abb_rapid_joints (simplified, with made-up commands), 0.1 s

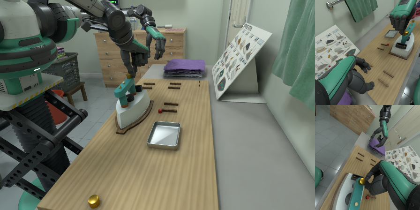R joints 137 22 -130 106 -34 27 143, 446 50 156, 0 2 -100, 16 99 2, 0, tips 12 41 121, 17 51 122, 7 45 62, -10 43 56, -22 42 51. L joints 129 92 -119 113 110 -57 -9, 453 311 155, -13 -23 -96, -87 49 0, 36, tips 15 -21 125, 24 -73 126, 7 -72 126, -10 -40 66, -21 -39 59. Torso joints 219. Base. Camera 669 -533 364, -21 85 -48, 98 21 -4
T_ROB_R: MoveAbsJ [137.1,22.3,-130.4,106.2,-33.6,26.9,143.4], v10, fine, tool0;
T_ROB_R: g_MoveTo 0.0;
T_ROB_R: Set_thumb [12.1,41.2,120.9];
T_ROB_R: Set_index [17.1,51.4,122.0];
T_ROB_R: Set_middle [6.5,44.9,62.5];
T_ROB_R: Set_ring [-10.0,42.7,55.8];
T_ROB_R: Set_little [-21.8,42.1,50.8];
T_ROB_L: MoveAbsJ [129.0,91.7,-118.9,113.0,110.3,-56.6,-8.8], v10, fine, tool0;
T_ROB_L: g_MoveTo 36.3;
T_ROB_L: Set_thumb [15.1,-21.1,124.5];
T_ROB_L: Set_index [24.0,-72.6,125.5];
T_ROB_L: Set_middle [6.6,-72.2,125.7];
T_ROB_L: Set_ring [-9.7,-39.9,66.1];
T_ROB_L: Set_little [-21.5,-39.0,59.5];
Set_torso [218.7];
Set_base [0.0,0.0,0.0];

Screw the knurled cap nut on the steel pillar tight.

T_ROB_R: MoveAbsJ [147.4,16.3,-138.9,112.5,-31.7,14.4,158.4], v500, fine, tool0;
T_ROB_R: Set_thumb [15.9,49.1,118.4];
T_ROB_R: Set_index [18.5,43.6,119.2];
T_ROB_R: Set_middle [6.4,44.5,62.8];
T_ROB_R: Set_ring [-10.2,43.0,55.7];
T_ROB_R: Set_little [-21.4,42.1,50.7];
T_ROB_L: MoveAbsJ [129.0,91.5,-118.9,113.0,110.2,-56.5,-8.6], v10, fine, tool0;
T_ROB_L: g_MoveTo 36.4;
T_ROB_L: Set_thumb [15.1,-21.2,124.5];
T_ROB_L: Set_middle [7.0,-72.5,125.7];
T_ROB_L: Set_ring [-9.7,-39.9,65.9];
T_ROB_L: Set_little [-21.3,-38.9,59.5];
Set_base [0.0,-0.2,0.0];
